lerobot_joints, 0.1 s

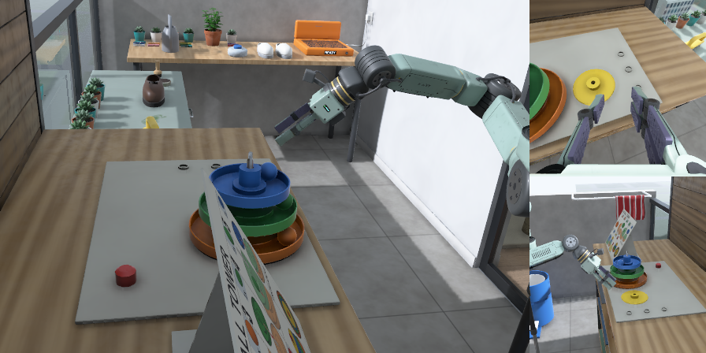R joints 91 100 -69 123 -98 65 39, 734 -176 128, 72 0 -69, 0 -100 1, 43. Torso joints 579. Base. Camera 639 954 543, 11 -90 -42, -99 -15 6
{"j1.pos": 90.9, "j2.pos": 99.6, "j3.pos": -68.8, "j4.pos": 122.7, "j5.pos": -98.1, "j6.pos": 64.6, "j7.pos": 38.9, "grip.pos": 36, "t1.pos": 579.0, "forward.pos": 0.0, "left.pos": 0.0, "turn_left.pos": 0.0}

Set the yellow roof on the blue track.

{"j1.pos": 90.5, "j2.pos": 100.9, "j3.pos": -72.1, "j4.pos": 122.7, "j5.pos": -104.0, "j6.pos": 66.3, "j7.pos": 48.6, "grip.pos": 36, "t1.pos": 579.0, "forward.pos": 0.0, "left.pos": 0.0, "turn_left.pos": 0.0}
